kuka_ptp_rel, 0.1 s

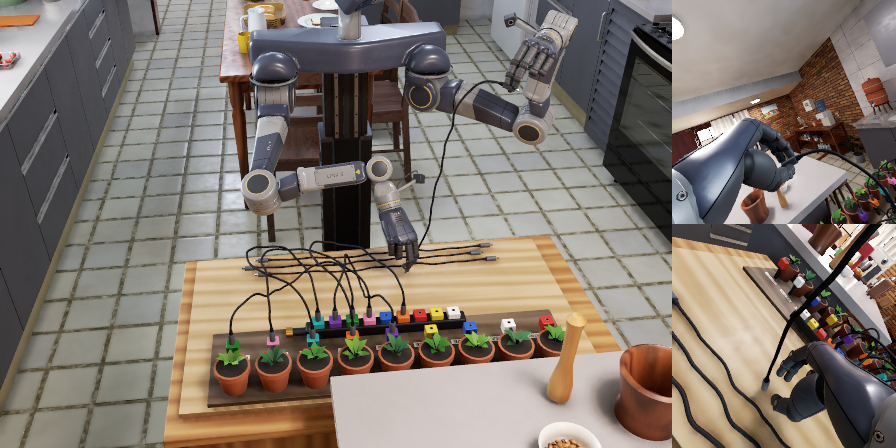R joints 6 63 -84 95 30 -82 67, 449 93 67, -1 0 -100, 94 33 -1, 26, tips 15 26 124, 23 67 125, 6 67 125, -10 40 66, -21 39 59. L joints 57 86 -18 83 94 -79 2, 512 292 556, 50 -55 -66, -66 24 -71, 7, tips 15 -35 124, 24 -57 125, 6 -58 125, -10 -43 56, -22 -42 51. Torso joints 626. Base. Camera 1816 -194 1125, -82 7 -56, 9 100 -2

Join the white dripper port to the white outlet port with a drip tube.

R: PTP_REL {A1 -0.57, A2 -0.06, A3 0.08, A4 -0.34, A5 -0.16, A6 -0.06, A7 0.23}
L: GRIP(0.0)
